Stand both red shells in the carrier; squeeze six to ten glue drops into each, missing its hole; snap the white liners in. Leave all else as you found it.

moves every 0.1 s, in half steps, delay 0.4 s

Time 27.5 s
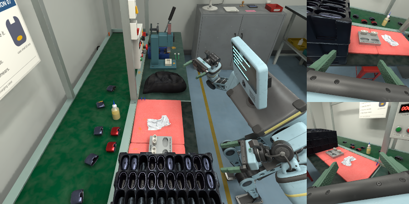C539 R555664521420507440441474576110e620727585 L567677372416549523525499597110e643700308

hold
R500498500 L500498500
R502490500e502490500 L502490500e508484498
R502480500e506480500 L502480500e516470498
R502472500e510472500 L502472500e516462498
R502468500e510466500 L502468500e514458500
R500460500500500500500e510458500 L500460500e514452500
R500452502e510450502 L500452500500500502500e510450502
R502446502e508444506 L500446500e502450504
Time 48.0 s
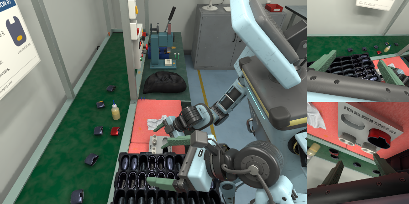C539 R501689408433575504545545423080e583690453 L501604320422549537543499590110e574623245

R446514538558442498500
R444524539556442499500
R444530539556442501500
R446532538558442500500
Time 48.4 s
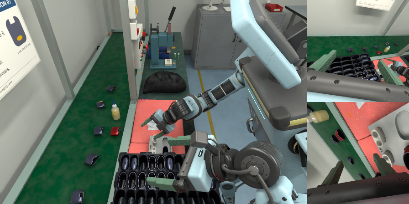C539 R489686416430572505569568475080e571680469 L501604320422549537543499590110e574623245

R444532539560444500500
R444532539560444500500
R446532536560444500500
R446530538561446502500
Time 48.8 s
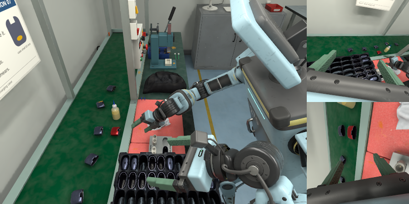C539 R477691425428569504566566536080e565669481 L501604320422549537543499590110e574623245

R450530535556450501500
R457526531548458501500
R471518521535470500500
R484510511520482498500
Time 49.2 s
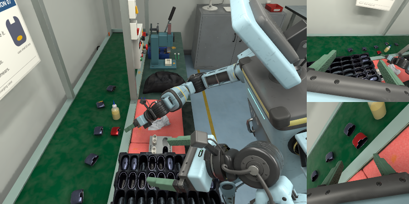C539 R464699433426567505539537584080e560660486 L501604320422549537543499590110e574623245

R493502504508492500500
hold
hold
hold
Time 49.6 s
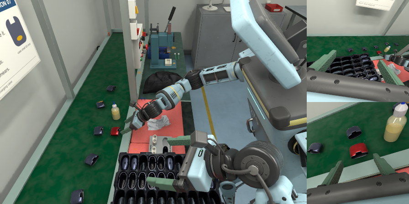C539 R455704440424564505509504599080e556654486 L501604320422550537543499590110e574623245

R496506501500500500493
R488514501
R478524502
R471528500498498499500
R469528502
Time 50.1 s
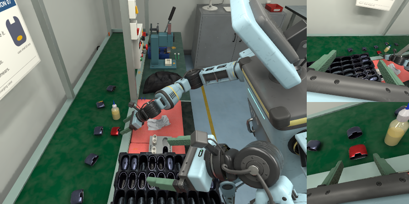C539 R454704440423564504506500600080e555654486 L501604320422549537543499590110e574623245

R471524502500500500500
R477520500
R485512500
R492506500
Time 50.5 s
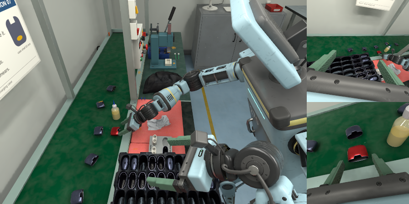C539 R449709441424564504505500600073e553655482 L501604320422550537543499590110e574623245

R498502501
hold
hold
R500500500500500500485
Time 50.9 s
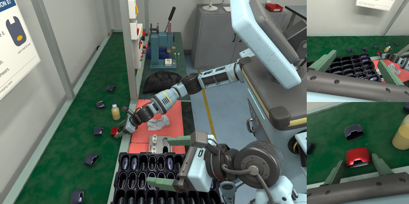C539 R444713441424565504505500600073e551655476 L501604320422550537543499590110e574623245

hold
hold
hold
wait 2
R500498500
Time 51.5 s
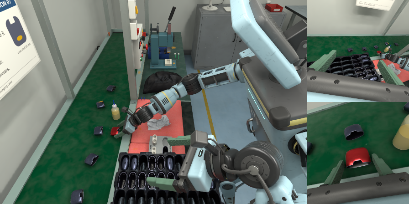C539 R444714441424564504505500600073e551655476 L501604320422549537543499590110e574623245

R502488499
R504476501
R510458499498502501500
R518448497492508500500
R531448491477520500500
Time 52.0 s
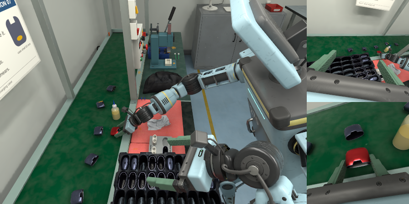C539 R444714441424564504505500600061e551655476 L501604320422549537543499590110e574623245

R542456488462532498500
R550464484450542500500
R555468480442550500500
R559472479439554498500
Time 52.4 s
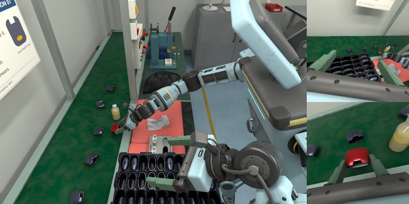C539 R447705440424564504508503600061e552653481 L501604320422549538543499590110e574623245

R559470479439556498500
R557470480440556500500
R556472478442556500500
R558474477441558498500
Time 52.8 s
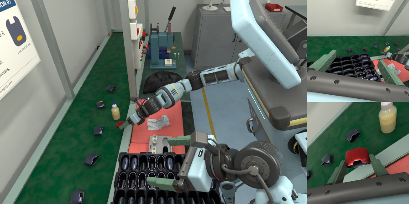C539 R456697438425566503532532589061e558657486 L501604320422549538543499590110e574623245

R559476479441558498500
R559486479442558500500
R559494479442558500500
R558502477442560500500
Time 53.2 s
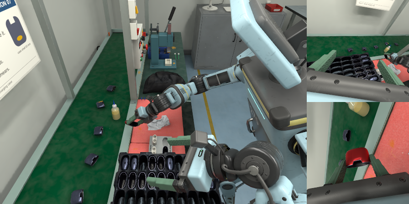C539 R470690433428569503565566539061e564665485 L501604320422549538543499590110e574623245

R556508478444560499500
R558510477446560499500
R559510479446560499500
R559510479446560499500e556542441
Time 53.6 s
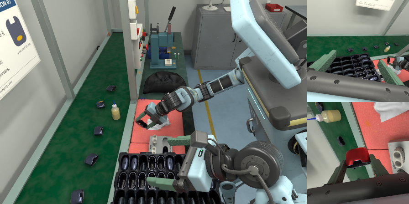C539 R483686428430572503569568477061e571676479 L501604320422549537543499590110e574623245

R559510479446562499500e559538438
R557512480448560500500
R553516481454554498500
R537524485466540499500
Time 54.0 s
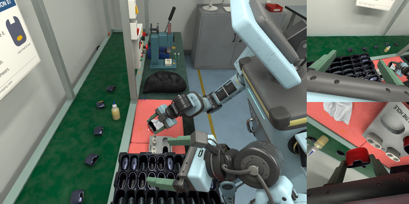C539 R496688424433574503547546424061e582687467 L501604320422549537543499590110e574623245

R523532492479526500500
R512530497489512499500
R504522499
R500512500
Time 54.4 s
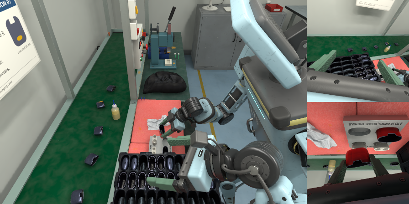C539 R509690419435576503507510401061e596694453 L501604320422549537543499590110e574623245

hold
hold
R500506500
R500514500502500499500
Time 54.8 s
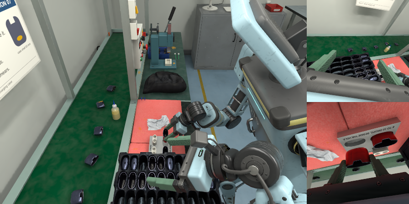C539 R512696418436577503495499400061e603696449 L501604320422549537543499590110e574623245

R502522499
R502528499
R502530499
R500528500
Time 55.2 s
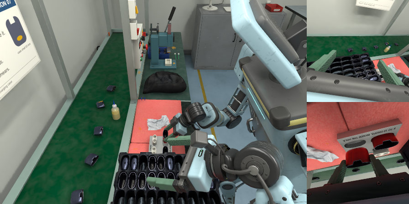C539 R512697418436577503495500400061e604696450 L501604320422549537543499590110e574623245

R500522500
R500514500
R500506500
hold
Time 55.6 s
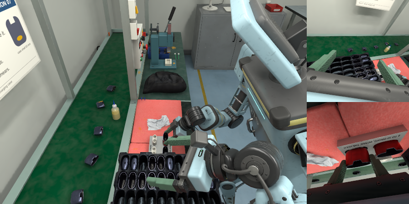C539 R512703418436577503495500400061e607696450 L501604320422549537543499590110e574623245

hold
R500500500500500500510
hold
hold
R500500500
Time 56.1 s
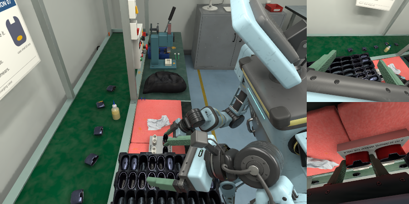C539 R512706418436577503495500400061e608696451 L501604320422549537543499590110e574623245

R502496499
R506486500
R510470499
R515454500502498499500
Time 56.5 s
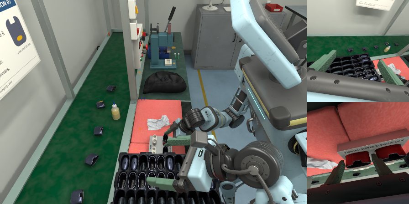C539 R512706418436577503495500400071e608696451 L501604320422549537543499590110e574623245

R506450507511488501509
R489456520524476504500
R468464534537462504500e446484567
R450470543550450507500
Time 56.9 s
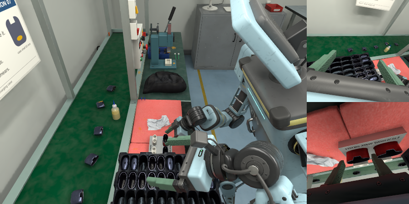C539 R514701418436577503495500400071e608696451 L501604320422549537543499590110e574623245

R441476548556444507500
R441478548558444507500
R441478550560446506500
R441476550560448506500
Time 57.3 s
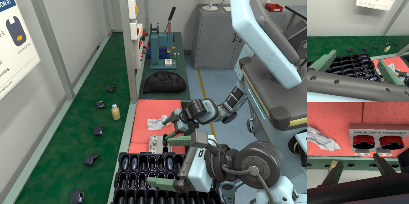C539 R510692424433574505517522404080e600695458 L501604320422549537543499590110e574623245

R441480548562450505500
R441486550564450505500
R441496550566452504500
R441510550566454504500
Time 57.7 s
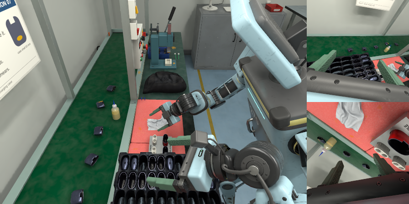C539 R497688434426567508549561438080e588685478 L501604320422549537543499590110e574623245

R441520548568454504500
R441522550569456503500
R441524550569458503500
R441526550571460503500
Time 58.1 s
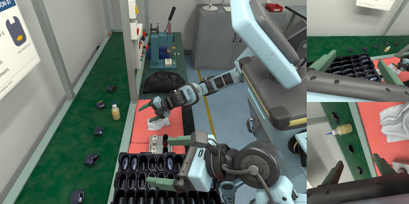C539 R483686445420559510559580495080e580673493 L501604320422549537543499590110e574623245

R441526550573462502500
R443524547573464500500
R445524547573466500500
R446524544569468501500
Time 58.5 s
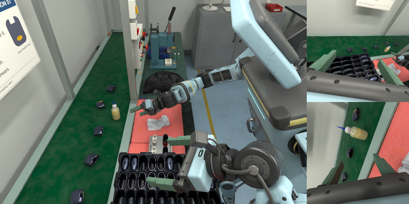C539 R470691456415551512549568554080e577663500 L501604320422549537543499590110e574623245

R455520538558474500500
R468512528542482501500
R483508515525490499500
hold
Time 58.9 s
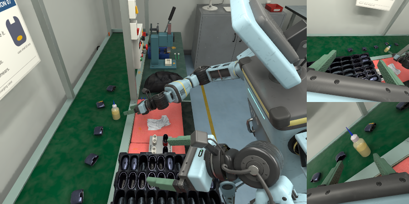C539 R457697467410542514527527592080e571657500 L501604320422549537543499590110e574623245

hold
hold
R488506501498500501480
R476514503
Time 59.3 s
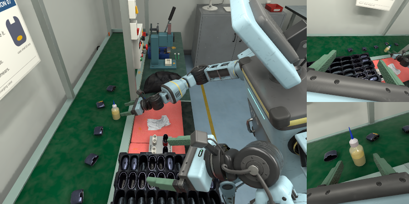C539 R451700472409538514515499599080e567655499 L501604320422549537543499590110e574623245

R461522501
R451526503
R448524506
R450522508
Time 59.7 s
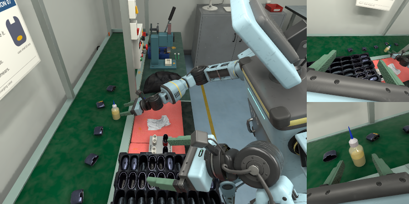C539 R450701472408538514515500599065e567655498 L501604320422549537543499590110e574623245

R460516507
R474512505
R488506503500502500500
hold
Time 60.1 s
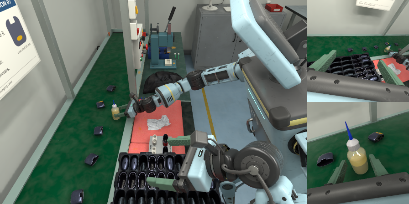C539 R439706473408538514515500599060e560657489 L501604320422550537543499590110e574623245

hold
hold
R500500500500500500497
R500500500500500500496
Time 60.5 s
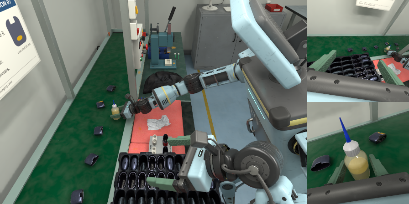C539 R434708474408538515516500599060e555658480 L501604320422549537543499590110e574623245

hold
R500500500500500500497
hold
R500500500500500500497
hold
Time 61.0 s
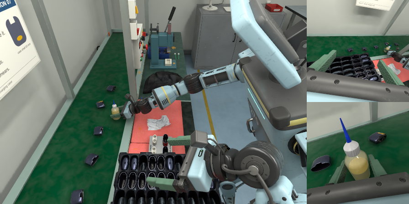C539 R434708474408538515516500599056e555658480 L501604320422549537543499590110e574623245

R500500500500500500497
hold
R500500500500500500497
hold
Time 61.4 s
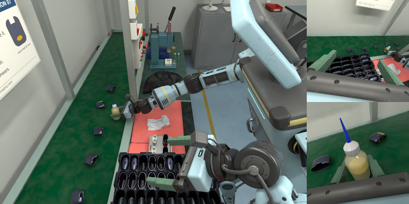C539 R434708474408538515516500599050e555658480 L501604320422549537543499590110e574623245

hold
R500500500500500500496
R500500500500500500509
hold
